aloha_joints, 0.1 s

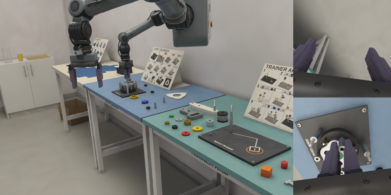R joints 86 48 -112 75 -65 4 -15, 534 -399 108, 0 0 -100, -73 -68 0, 13. L joints 1 113 -14 100 -74 20 17, 349 600 322, 0 0 -100, 99 13 0, 94. Torso joints 548. Base. Camera -178 1623 601, 26 -92 -30, -97 -25 -7
[0.024, 1.970, -0.241, 1.740, -1.291, 0.355, 0.301, 1.00, 1.502, 0.839, -1.959, 1.300, -1.135, 0.068, -0.262, 0.13, 0.548, 0.000, 0.000, 0.000]

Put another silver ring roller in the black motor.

[0.025, 1.970, -0.241, 1.740, -1.291, 0.355, 0.301, 1.00, 1.493, 0.836, -1.958, 1.302, -1.127, 0.063, -0.257, 0.00, 0.548, 0.000, 0.000, 0.000]
